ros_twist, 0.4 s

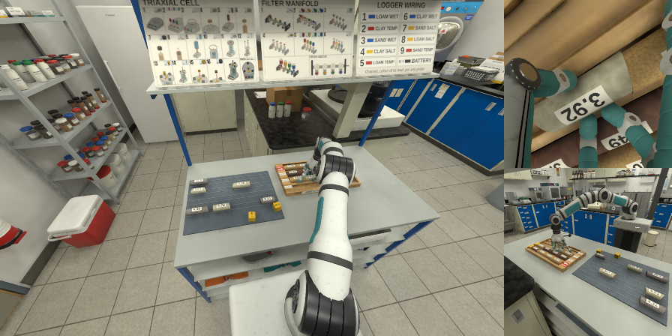R 697 -345 897, 2 0 -100, 100 -1 2, 33, tips 0 -30 146, 95 -31 143, 12 18 144, -12 17 146, -89 -29 145. Base. Camera 26 169 1664, 72 -14 -68, -18 -98 0

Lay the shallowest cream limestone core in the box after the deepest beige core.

twist: {linear: {x: 0.000, y: 0.001, z: 0.020}, angular: {x: 0.00, y: 0.00, z: 0.00}}
gripper: {position: 0.042}
thumb: {thumb_x: 0.000, thumb_y: -0.011, thumb_z: 0.001}
index: {index_x: 0.006, index_y: -0.001, index_z: -0.002}
middle: {middle_x: 0.009, middle_y: 0.013, middle_z: 0.003}
ring: {ring_x: -0.008, ring_y: 0.011, ring_z: 0.002}
little: {little_x: -0.008, little_y: -0.001, little_z: -0.005}
cmd_vel: {linear: {x: 0.000, y: 0.000}, angular: {z: 0.000}}
